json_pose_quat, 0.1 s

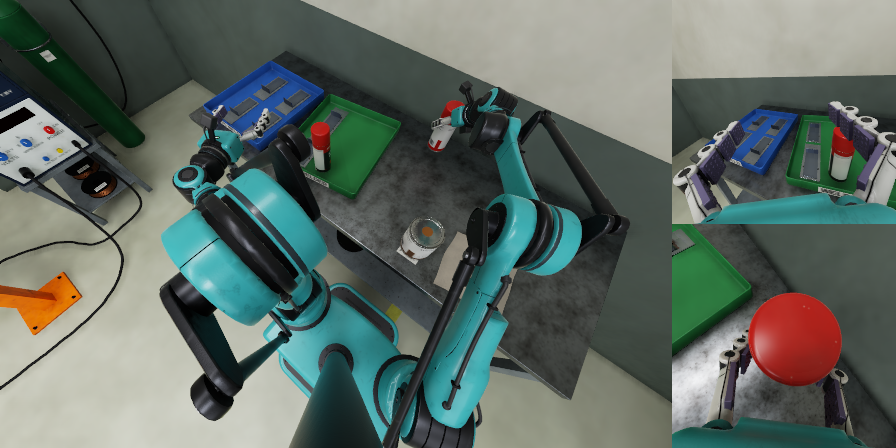R 791 171 166, 44 43 -79, 70 -71 0, 64. L 286 567 339, 90 43 -7, 44 -89 11, 116. Camera 22 41 786, 33 27 -91, 63 -77 0
{"right": {"position": [0.791, 0.171, 0.166], "rotation": [0.123, -0.875, -0.360, -0.300], "gripper": 0.064}, "left": {"position": [0.286, 0.567, 0.339], "rotation": [0.115, -0.704, -0.200, -0.672], "gripper": 0.116}}

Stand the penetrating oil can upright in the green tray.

{"right": {"position": [0.746, 0.220, 0.167], "rotation": [0.134, -0.860, -0.394, -0.295], "gripper": 0.048}}
